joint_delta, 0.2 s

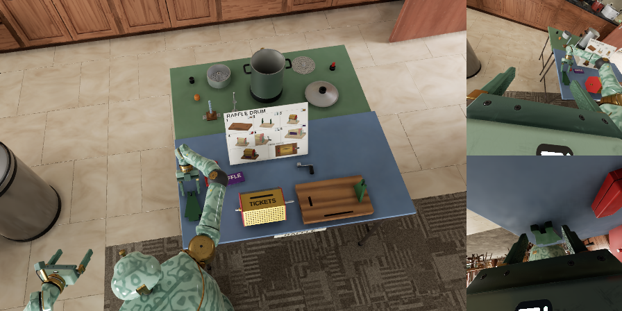R joints 108 63 -117 66 -98 128 -9, 445 -446 24, -54 44 -72, -64 -77 1, 68. L joints 112 42 -32 127 -116 103 14, 420 90 443, 50 -72 -48, -77 -63 14, 110. Torso joints 173. Base. Camera -273 -67 1758, 35 -34 -87, -74 -67 -4

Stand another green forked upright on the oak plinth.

R489502506507506485511500 B500500500
